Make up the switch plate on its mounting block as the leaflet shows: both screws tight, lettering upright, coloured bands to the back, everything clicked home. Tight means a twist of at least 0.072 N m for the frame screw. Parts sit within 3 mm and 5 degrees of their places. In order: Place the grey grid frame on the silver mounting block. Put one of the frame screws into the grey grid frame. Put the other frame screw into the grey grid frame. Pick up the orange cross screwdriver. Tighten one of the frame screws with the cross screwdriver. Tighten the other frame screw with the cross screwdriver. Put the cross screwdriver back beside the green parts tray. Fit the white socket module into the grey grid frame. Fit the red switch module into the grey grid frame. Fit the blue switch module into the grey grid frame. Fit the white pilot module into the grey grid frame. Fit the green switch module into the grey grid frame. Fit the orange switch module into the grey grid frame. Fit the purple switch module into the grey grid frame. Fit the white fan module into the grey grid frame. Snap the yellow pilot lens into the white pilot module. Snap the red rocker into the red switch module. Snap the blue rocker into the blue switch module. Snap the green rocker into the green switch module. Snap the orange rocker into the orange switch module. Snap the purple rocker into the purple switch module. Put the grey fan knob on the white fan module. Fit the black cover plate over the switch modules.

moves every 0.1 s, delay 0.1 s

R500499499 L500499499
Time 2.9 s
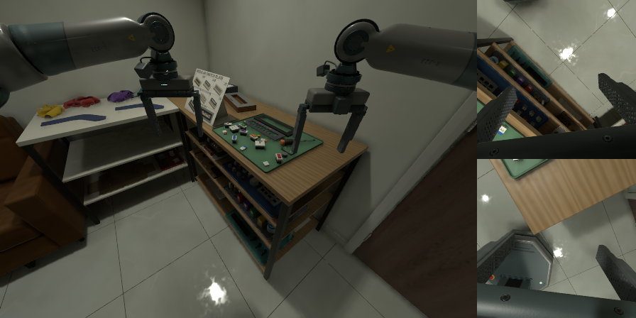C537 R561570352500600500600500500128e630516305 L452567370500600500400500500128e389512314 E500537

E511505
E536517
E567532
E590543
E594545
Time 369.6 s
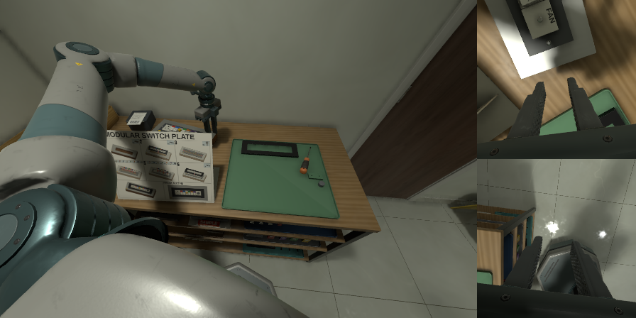C550 R652608253500600500489500401044e657549168 L474641405499600500555500583035e409542360 E527550

L581499461500515499500e555494518
L581499461500515499500
L581500461500515499500
L582499461500515499500
L581499461500515499500
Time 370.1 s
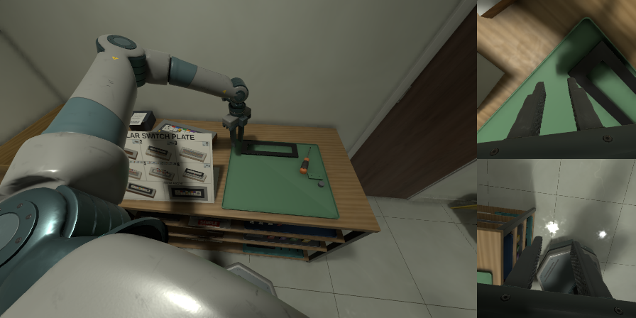C550 R652608253500600500489500401044e656549168 L502641392499600501570500572035e426540365 E527550

L581499461499515500500e574502507
L581500461499515500500e577503503
L581499461500515499500e577502499
L581500461500515499500
L581499461500515499500
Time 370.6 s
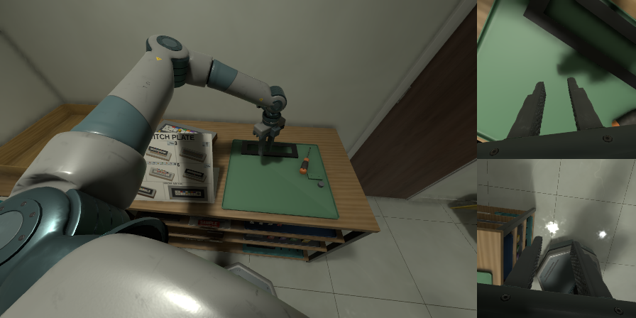C550 R652609253500600500489500401044e656549167 L537641376499600500584501555035e459541367 E527550

L581499461500515499500
L581499461500515499500
L581499461500515499500
L580500461500515499500
L580502462500515499500
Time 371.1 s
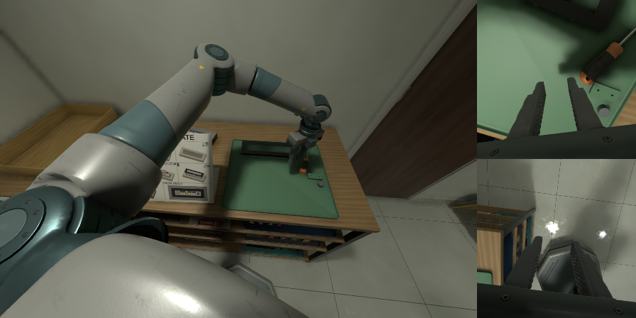C550 R651609253500600500489500401044e656549168 L566641363499600500592501539035e483544363 E527550

L576511464501514499500
L569526467500514499500
L553536474501512499500
L533540483500509499500
L515532492501506499500
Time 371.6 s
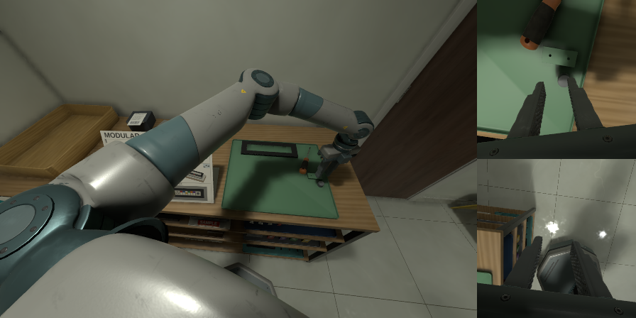C550 R651609253500600501489500401044e656549168 L593649350499600500598501521035e510554349 E527550

L504520497
hold
hold
hold
hold
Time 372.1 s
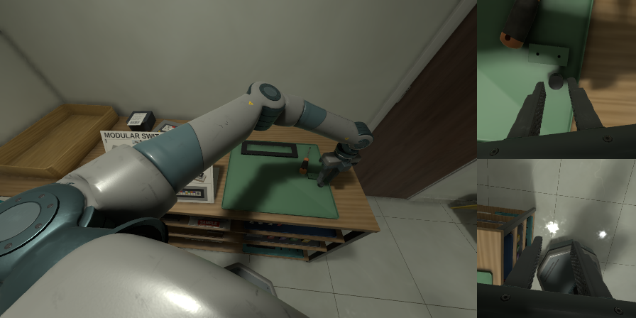C550 R651609253500600501489501401044e656549168 L595656349500600500599500517035e515560345 E527550

hold
hold
L498499500
L497499501
hold
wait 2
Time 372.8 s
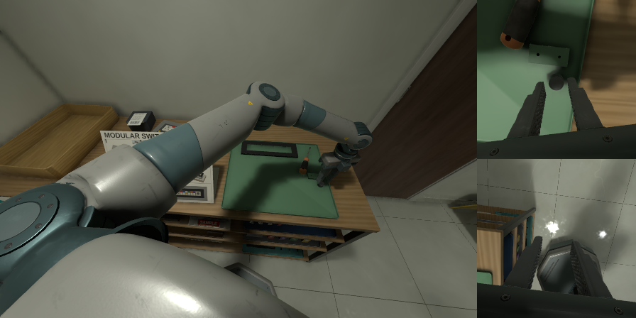C550 R651609253500600501489500401044e656549168 L595656349500600500599500517035e514560346 E527550

hold
L498505499
L498511498
L498517498
L499518499
L499515499
L499510499
